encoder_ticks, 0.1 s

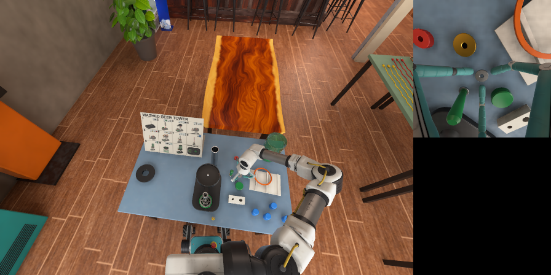R joints 92 50 -120 95 -96 58 38, 492 -235 -20, 1 0 -100, -98 -18 -1, 41, tips 0 -27 167, 23 14 168, -24 14 168. Torso joints 304. Base. Camera 109 -10 1115, 53 0 -85, -2 -100 0
3091,2613,679,3133,957,2706,2476,41,0,-27,167,23,14,168,-24,14,168,304,0,0,2048

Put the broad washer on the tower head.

3091,2613,679,3133,957,2706,2476,35,0,-23,167,20,11,168,-21,12,168,304,0,0,2048
